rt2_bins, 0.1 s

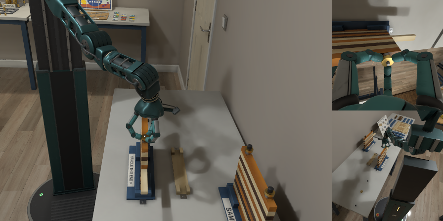R 575 271 226, 19 -17 -97, 73 -64 26, 22, tips 0 -21 135, 17 10 135, -16 9 136. Base. Camera 1446 61 864, -82 27 -50, 27 96 6

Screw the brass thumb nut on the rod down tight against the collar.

0 128 128 128 128 127 85 242 128 128 128 128 128 128 128 128 128 128 128 128
